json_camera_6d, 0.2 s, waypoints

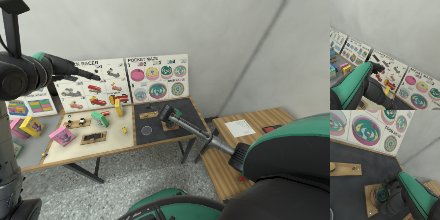R 32 69 684, -3 67 74, 46 -65 60, 46, tips 15 14 124, 24 74 125, 6 75 125, -10 41 62, -21 40 56. L -252 -118 347, 33 -9 94, 87 42 -27, 96, tips 15 12 123, 21 -106 124, 4 -106 125, -13 -107 122, -28 -104 102. Camera 1347, 3 -67 -74
{"right": {"position": [0.032, 0.069, 0.684], "rotation": [-0.885, -0.361, 0.292, 0.464, -0.649, 0.603], "gripper": 0.046, "thumb": [0.015, 0.014, 0.124], "index": [0.024, 0.074, 0.125], "middle": [0.006, 0.075, 0.125], "ring": [-0.010, 0.041, 0.062], "little": [-0.021, 0.040, 0.056]}, "left": {"position": [-0.252, -0.118, 0.347], "rotation": [0.368, -0.903, -0.222, 0.867, 0.420, -0.268], "gripper": 0.096, "thumb": [0.015, 0.012, 0.123], "index": [0.021, -0.106, 0.124], "middle": [0.004, -0.106, 0.125], "ring": [-0.013, -0.107, 0.122], "little": [-0.028, -0.104, 0.102]}}

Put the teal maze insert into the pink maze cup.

{"right": {"position": [0.032, 0.069, 0.684], "rotation": [-0.885, -0.361, 0.293, 0.464, -0.649, 0.603], "gripper": 0.049, "thumb": [0.015, 0.013, 0.124], "index": [0.024, 0.077, 0.125], "middle": [0.006, 0.077, 0.125], "ring": [-0.010, 0.041, 0.062], "little": [-0.021, 0.040, 0.055]}, "left": {"position": [-0.252, -0.118, 0.347], "rotation": [0.368, -0.903, -0.222, 0.867, 0.420, -0.268], "gripper": 0.096, "thumb": [0.015, 0.012, 0.123], "index": [0.021, -0.106, 0.124], "middle": [0.004, -0.106, 0.125], "ring": [-0.013, -0.107, 0.122], "little": [-0.028, -0.104, 0.102]}}
